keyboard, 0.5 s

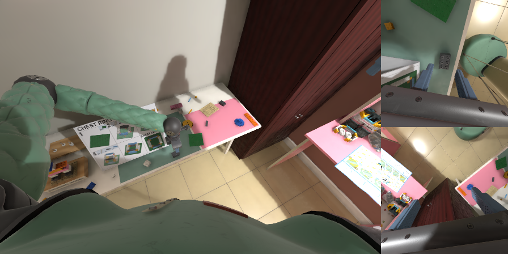R 561 229 342, 0 100 0, -100 0 9, 110. L -88 746 374, 0 100 -1, 36 -1 -93, 47. Base. Head 5 55. Camera 846, 0 82 57, 100 0 0

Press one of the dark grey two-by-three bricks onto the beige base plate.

L> a7 f28 s6 q5
